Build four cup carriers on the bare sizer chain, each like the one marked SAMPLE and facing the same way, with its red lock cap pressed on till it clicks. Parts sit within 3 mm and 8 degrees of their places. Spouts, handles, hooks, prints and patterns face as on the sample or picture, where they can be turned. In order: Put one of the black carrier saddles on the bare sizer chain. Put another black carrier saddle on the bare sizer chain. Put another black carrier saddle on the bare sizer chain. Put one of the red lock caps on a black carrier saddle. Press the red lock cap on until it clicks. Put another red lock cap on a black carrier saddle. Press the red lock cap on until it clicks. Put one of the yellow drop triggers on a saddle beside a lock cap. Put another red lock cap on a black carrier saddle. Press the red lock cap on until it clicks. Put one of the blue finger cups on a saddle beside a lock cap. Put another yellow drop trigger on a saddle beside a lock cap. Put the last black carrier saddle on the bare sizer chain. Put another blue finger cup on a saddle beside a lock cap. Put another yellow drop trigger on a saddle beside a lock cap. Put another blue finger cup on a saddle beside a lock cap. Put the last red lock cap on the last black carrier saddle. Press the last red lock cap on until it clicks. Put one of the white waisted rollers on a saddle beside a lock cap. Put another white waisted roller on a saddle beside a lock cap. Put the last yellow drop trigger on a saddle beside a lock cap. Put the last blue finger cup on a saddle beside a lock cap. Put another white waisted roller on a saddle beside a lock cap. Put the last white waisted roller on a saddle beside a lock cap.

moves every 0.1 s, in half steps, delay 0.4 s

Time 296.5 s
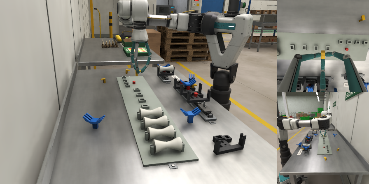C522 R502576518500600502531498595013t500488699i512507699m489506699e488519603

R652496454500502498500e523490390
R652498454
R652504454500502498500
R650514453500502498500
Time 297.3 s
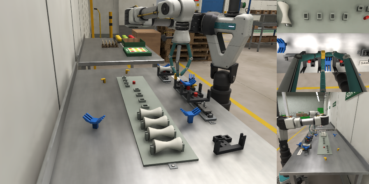C522 R549575503501600503533497594013t500488699i512507699m489506699e493516569

R545556488
R521542496
hold
hold
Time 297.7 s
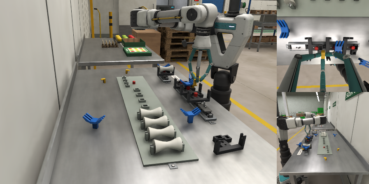C522 R569581497501600503534496594013t500488699i512507699m489506699e502518551

hold
hold
hold
hold
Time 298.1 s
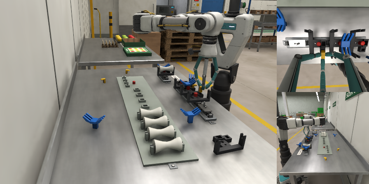C522 R575588495501600503534496594013t500488699i512507699m489506699e504522547

hold
R502500500
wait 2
R500502498500498500500
R500502498500496500500
R500504498
R502506498
R502510500
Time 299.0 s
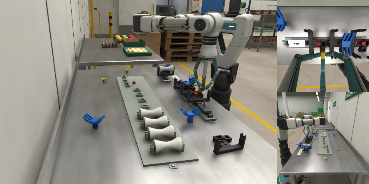C522 R575589495502600503534497594013t500488699i512507699m489506699e504522547

R502512500
R502512500
R502514500
R504514501500500502500i490492496m508496497
